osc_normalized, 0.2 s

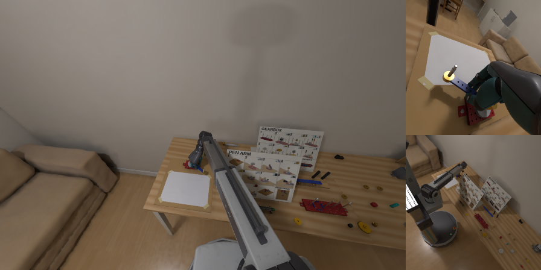R 570 311 57, -1 -4 -100, -83 56 -1, 12, tips 16 33 122, 24 60 122, 7 60 122, -8 29 64, -17 31 57. Base. Camera 36 185 872, 72 11 -68, 16 -99 0

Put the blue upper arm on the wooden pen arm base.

[0.001, 0.002, -0.029, -0.019, 0.004, 0.000, 0.99, 0.000, 0.000, 0.000, 0.000, 0.000, 0.000, 0.000, 0.000, 0.000, 0.000, 0.000, 0.000, 0.000, 0.000, 0.000, 0.000, 0.000, 0.000]
